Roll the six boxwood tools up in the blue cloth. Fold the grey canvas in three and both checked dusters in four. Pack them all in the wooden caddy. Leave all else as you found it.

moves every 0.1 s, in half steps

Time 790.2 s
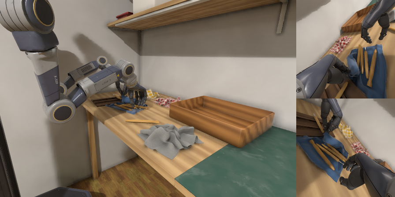C515 R486566456501600503542497591028t515525624i521568625m504568625r488570622l473572609e424548384 L462563499508599490401507493000t513456624i523448626m503448625r487453622l472451609e378548463

R494516508500506500500
R497524501
R499530497
R499530497
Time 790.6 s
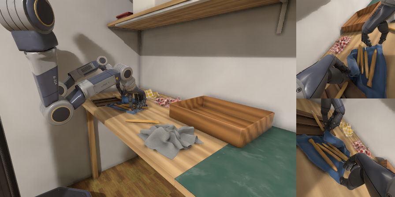C515 R485570457501600502544497590028t515525624i521568625m504568625r488570622l473572609e423548382 L462563499508599490401507493000t513456624i523448626m503448625r487453622l472451609e378548463

R499522497
R499514497
R498508499
R498504499
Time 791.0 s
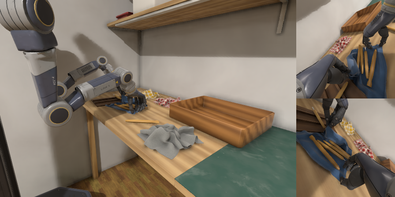C515 R485575457501600502544497590028t515525624i521568625m504568625r488570622l473572609e423549380 L462562499508599490401507493000t513456624i523448626m503448625r487453622l472451609e378548463

hold
Rt500499501
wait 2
Rt500503500i500497500m500496500r500496500l500496500
R499504497t500505500i500496500m500495500r500495500l500495500
Rt500506500i500496500m500495500r500495500l500495500
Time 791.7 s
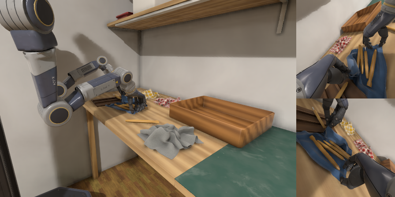C515 R485575457501600502544497590025t514526625i521566625m504565625r488567622l473569609e423549380 L462562498508599490401507493000t513456624i523448626m503448625r487453622l472451609e378548463

R501504498503500499500i500496500m500495500r500495500l500495500
R501504498t501505500i500496500m500495500r500495500l500495500
R499504497503500499500t501506500i500496500m500495500r500495500l500495500
Ri500496500m500495500r500495500l500495500
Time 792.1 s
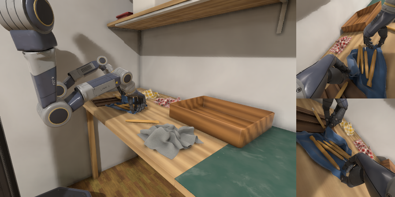C515 R485575457502600504544496590014t515531625i521561625m504559625r488561622l473563609e423549380 L462562498508599490401507493000t513456624i523448626m503448625r487453622l472451609e378548463

R499504497504500497500t500506500i500496500m500495500r500495500l500495500
R499504497504500497500t500506500i500495500m500495500r500495500l500495500
R499504497504500497500t500506500i500495500m500495500r500495500l500495500
Rt500507499i500495500m500495500r500495500l500495500
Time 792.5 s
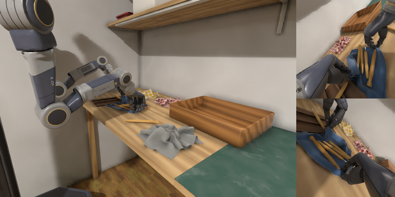C515 R485575457503600506544493589002t515538625i521556625m504553625r488555622l473557609e422549378 L462562498508599490401507493000t513456624i523448626m503448625r487453622l472451609e378548463

R499504497503500499500t500507500i500495500m500495500r500495500l500495500
Rt500507500i500495500m500494500r500495500l500494500
Rt500506499i500494499r500495500
Rt500504498m500497498
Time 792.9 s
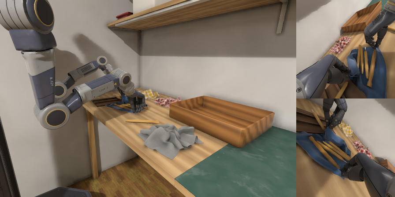C515 R485574457504600508544491589000t515541626i521553627m504550627r488549622l472550610e422549377 L462562499508599490401507493000t513456624i523448626m503448625r487453622l472451609e378548463

Rt501517494i499489496m500493496
Rt502528489i498484494m501491495
Rt504535485i498481492m501489495
hold
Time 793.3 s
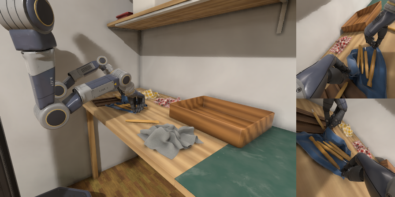C515 R485575457504600508544491589000t515542625i521552626m504548626r488547622l473549609e422549377 L462562499508599490401507493000t513456624i523448626m503448625r487453622l472451609e378548463

Rt504534485
hold
hold
R499500497
R499494497
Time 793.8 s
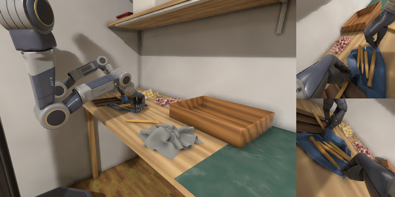C515 R485574457504600508544491589000t513543625i520551626m502548626r488547622l473549609e422549377 L462562499508599490401507493000t513456624i523448626m503448625r487453622l472451609e378548463

R501490498
R501488498
hold
hold
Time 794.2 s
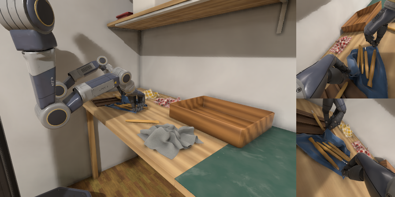C515 R485573457504600507544492589000t513544625i520551626m502548626r488547622l473549609e422549377 L462562499508599490401507493000t513456624i523448626m503448625r487453622l472451609e378548463

hold
R497500492500502500500 L503500499t506468483i496522490
R495500482500504500500 L506500501t506469483i496521490m501510495
R496500476500508500500 L511500501500498500500t506470485i496520491
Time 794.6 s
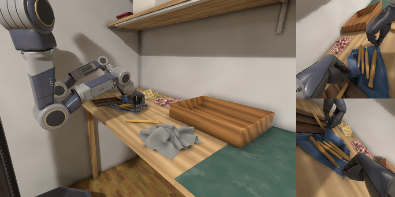C515 R485573455504600507546492588000t513544625i520551626m502548626r488547622l473549609e422550376 L463563499508599490401507492000t513456624i523448626m503448625r487453622l472451609e378547463

R495500473500508500500 L511500501t506471485m501510496
R494502471500508500500 L513500502t506472486
R494500471502510501500 L514500503501498498500
R493500470500510500500 L514500503
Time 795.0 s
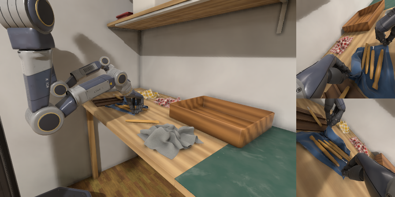C515 R484573449504600507552492585000t513544625i520551626m502548626r488547622l473549609e421550368 L466563500508599490401507491000t513456624i524449626m502448626r487453622l472451609e380547464

R493500470500510500500 L514500503500498500500
R491500473500510500500 L514502503
R490502475500510500500 L513502504502496501500
R487502476500510500500 L513502504t506472487
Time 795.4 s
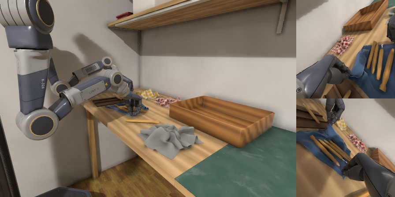C515 R482574443505600507559491580000t513544625i520551626m502548626r488547622l473549609e421550360 L470564501508599491401507489000t513456624i524449626m502448626r487453622l472451609e382546465

R485500477500512500500 L516504503500496500500
R482498478500512500500 L518504504502496501500
R480498477500512500500 L520506505502496501500
R480500477500514500500 L520506505502496501500
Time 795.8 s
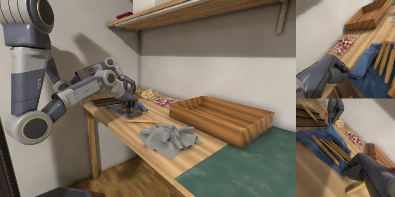C515 R478574438506600507566491574000t513544625i520551626m502548626r488547622l473549609e421549352 L474565502507599491401506486000t513455624i524449626m502448626r487453622l472451609e384545467

R479500479500514500500 L518506504504496502500
R481500480500512500500 L518506504504496502500
R482500482500510500500 L516506503503496504500
R485500486500508500500 L513506502501496503500
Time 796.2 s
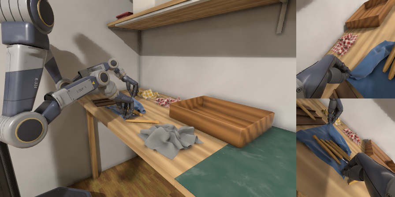C515 R474574434506600507572491568000t513544625i520551626m502548626r488547622l473549609e422548345 L478567503505600493401504483000t513455624i524449626m502448626r487453622l472451609e387544468

R488500488500506500500 L508504502502496501500
hold
L500498500
R498500499
hold
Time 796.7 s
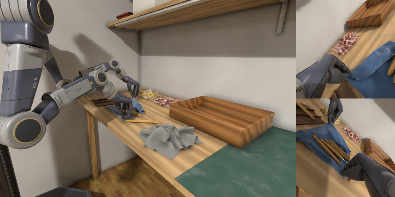C515 R473574433506600506574491567000t513544625i520551626m502548626r488547622l473549609e422547342 L479567503505600494402503482000t513455624i524449626m502448626r487453622l472451609e388543468

hold
hold
L500506500501500494500
L503514499503498488500
L504518500505496485500
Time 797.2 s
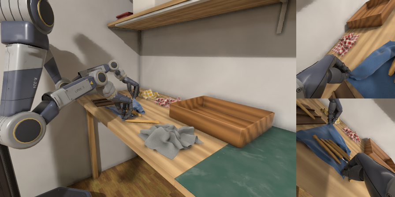C515 R473574433506600506574491567000t513544625i520551626m502548626r488547622l473549609e422547342 L480569503509599495402508481000t513455624i524449626m502448626r487453622l472451609e386544467

L506518501506496483500
L504518500504496482500
L503514499504498487500
L502508501503498493500
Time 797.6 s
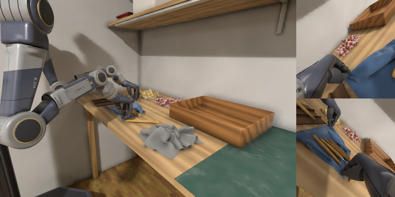C515 R473574433506600506574491567000t513544625i520551626m502548626r488547622l473549609e422547342 L481573504519598498404519480000t513455624i524449626m502448626r487453622l472451609e381547463

L500502500
hold
hold
L500498500499500497500i495518492
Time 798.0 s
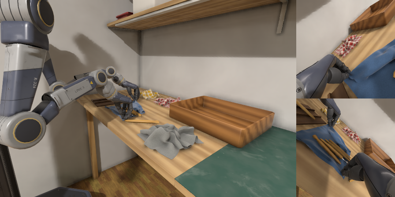C515 R473574433506600506574491567000t513544625i520551626m502548626r488547622l473549609e422547342 L482573504522598499404521479000t513455624i524449626m502448626r487453622l472451609e381547463

L503498499500500496500t505480491i496513495m502506497r500496500l499497501
L504500500503500495500t503498497i497500498m501496498r500489501l501493500
L505498498503500495500t502514500i498488500m502489500r500486501l499481501
L505496498501500494500t503517500i499485499m501488499r500484500l500485500
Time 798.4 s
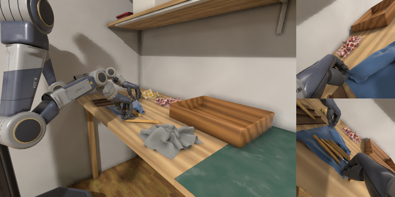C515 R473574433506600506574491567000t513544625i520551626m502548626r488547622l473549609e422547342 L483573504525597500405525479004t514461623i521443625m504441625r487442622l472439610e380547462

L507496499502500492500t504519501i499484499m501489500r500490499l500492500
L506498501502500492500t501509501i499493500m500495500r500493499l501495499
L507498499502500492500m500498500l501496499
L510496498503500490500t500508500i500493500m500492500r500490500l501489500
